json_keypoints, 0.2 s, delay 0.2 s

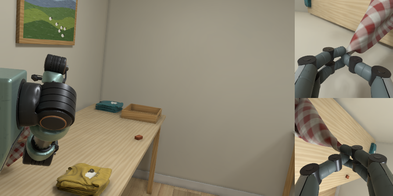R 610 -175 378, 77 11 -63, 64 3 77, 0, tips 0 1 141, 12 2 145, -12 3 144. L 611 142 378, 74 -25 -63, -61 17 -78, 0, tips 0 4 142, 12 -5 144, -12 -4 145. Base. Camera -644 -293 646, 95 -24 -19, -22 -97 12
{"right": {"points": [518.5, -188.4, 453.8, 604.0, -175.6, 369.9, 616.7, -175.0, 385.4], "thumb": [0.0, 0.9, 141.1], "index": [11.5, 1.7, 144.7], "middle": [-11.5, 2.5, 144.2]}, "left": {"points": [523.0, 171.8, 453.5, 605.2, 143.4, 370.2, 617.3, 140.1, 385.7], "thumb": [0.0, 4.1, 142.3], "index": [11.5, -4.6, 144.1], "middle": [-11.5, -3.7, 144.9]}, "base": [0.0, 0.0, 0.000]}

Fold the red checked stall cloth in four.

{"right": {"points": [509.3, -191.8, 488.7, 605.0, -179.3, 416.6, 615.6, -178.8, 433.6], "thumb": [0.0, 15.8, 132.0], "index": [11.5, -12.0, 136.3], "middle": [-11.5, -12.4, 136.3]}, "left": {"points": [514.2, 173.3, 488.4, 606.1, 142.5, 417.0, 616.3, 139.9, 434.0], "thumb": [0.0, -13.6, 131.9], "index": [11.5, 9.2, 137.7], "middle": [-11.5, 12.0, 136.7]}}
